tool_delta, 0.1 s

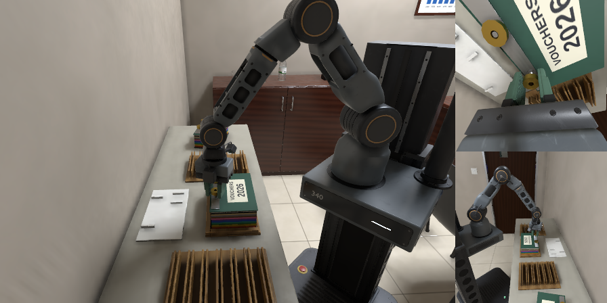R -40 459 627, 0 100 0, 95 0 -32, 25. Base. Camera 569, 0 46 89, 100 1 0

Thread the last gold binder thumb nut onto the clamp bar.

R500500501500500496475 B500500500
